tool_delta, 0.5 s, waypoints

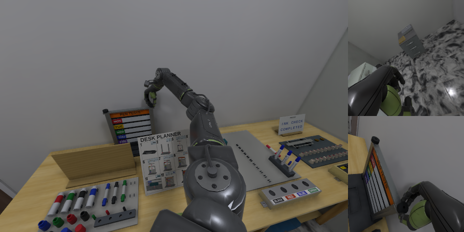R -143 351 720, 2 100 1, -79 1 61, 22, tips 14 27 124, 24 65 125, 6 63 124, -10 43 56, -22 42 51. L -684 328 -408, 3 100 1, 90 -4 43, 19, tips 17 -23 106, 17 -71 108, 6 -44 74, -10 -40 66, -21 -39 60. Base. Head -66 31. Camera 679, 0 52 85, 100 0 0

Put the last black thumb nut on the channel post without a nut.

R500500503501500524485t504519495i498489496m500493497r500500500l501499500 L500500500500500500501t500500500i500500500m500500499r500499499l500500500 E501500
